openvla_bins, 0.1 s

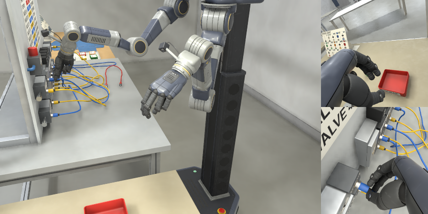R -477 -135 1283, -29 95 4, -30 -13 95, 5, tips 16 37 125, 24 59 125, 7 55 127, -10 42 60, -21 40 54. L -27 13 842, -33 85 41, 55 -17 82, 27, tips 15 -26 124, 23 -68 125, 6 -68 126, -10 -41 66, -22 -39 60. Base. Camera 1492, 1 -89 -45

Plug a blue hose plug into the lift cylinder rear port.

128 128 128 128 128 128 0 128 124 129 128 130 128 128 132 129 128 128 129 128 128 128 128 128 128 128 128 128 72 128 128 128 128 128 128 128 128 128 128 128 128 128 128 128 128 128 128
